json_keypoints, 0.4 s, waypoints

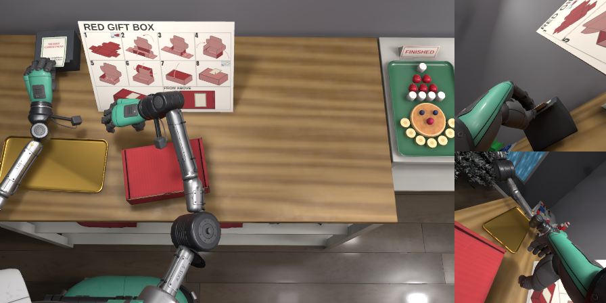R 604 -119 972, 7 21 -97, -7 98 21, 56, tips 15 11 125, 21 82 126, 4 82 125, -13 83 121, -27 85 109. L 812 126 949, 86 7 -50, -50 -3 -87, 0, tips 16 -42 123, 21 -52 125, 6 -52 125, -13 -50 122, -28 -50 109. Base. Camera 148 -409 2164, 31 0 -95, 1 -100 0
{"right": {"points": [594.9, -145.0, 1088.9, 606.5, -156.4, 964.1, 601.0, -82.4, 979.9], "thumb": [14.8, 11.4, 124.6], "index": [21.2, 82.3, 125.9], "middle": [4.0, 82.4, 125.1], "ring": [-12.6, 82.5, 121.5], "little": [-27.4, 84.7, 109.0]}, "left": {"points": [708.4, 117.5, 1008.2, 807.2, 125.4, 939.9, 817.2, 125.9, 957.2], "thumb": [15.6, -42.1, 122.7], "index": [21.3, -52.0, 124.6], "middle": [6.1, -52.2, 125.1], "ring": [-13.1, -50.0, 121.7], "little": [-27.5, -49.8, 109.3]}, "base": [0.0, 0.0, 0.000]}

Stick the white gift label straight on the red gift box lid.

{"right": {"points": [594.0, -144.9, 1089.8, 605.8, -156.4, 965.0, 600.2, -82.5, 980.7], "thumb": [14.8, 11.0, 124.7], "index": [21.2, 82.1, 125.9], "middle": [3.9, 82.5, 125.1], "ring": [-12.5, 82.7, 121.5], "little": [-27.6, 85.1, 108.8]}, "left": {"points": [706.3, 117.5, 1039.1, 804.9, 124.9, 970.5, 814.9, 125.5, 987.8], "thumb": [20.0, -75.5, 103.0], "index": [19.3, -30.7, 112.9], "middle": [4.9, -39.1, 118.0], "ring": [-11.9, -44.2, 119.4], "little": [-27.6, -50.4, 109.3]}, "base": [-0.1, 0.1, 0.000]}
